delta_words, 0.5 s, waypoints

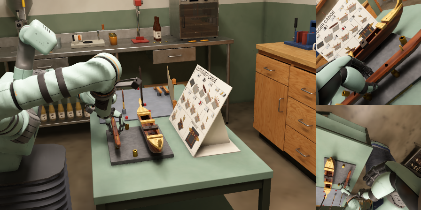R -143 308 935, 12 20 97, -41 90 -13, 20, tips 13 23 105, 20 55 105, 5 56 105. L -198 555 1320, 1 100 -3, -97 1 -24, 15, tips 12 -25 105, 20 -52 106, 5 -53 105. Base. Camera 626, -1 32 95, 100 5 0

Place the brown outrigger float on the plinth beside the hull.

R right 0 tipaway 0 open 1t500500500i500501500m500500500 L down 12 close 14t501489497i499508498m500503499 B500499500
